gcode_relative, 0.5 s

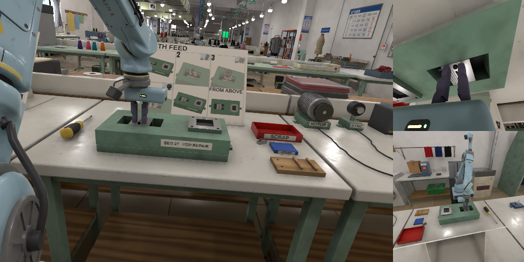R 565 -13 79, 0 0 -100, 11 99 0, 15. Base. Camera -56 -173 298, 93 -1 -36, 3 -100 8

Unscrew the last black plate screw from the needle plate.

G91 G1 X6.0 Y-5.6 Z-0.3 A0.1 B-0.2 C-64.3 S14.9
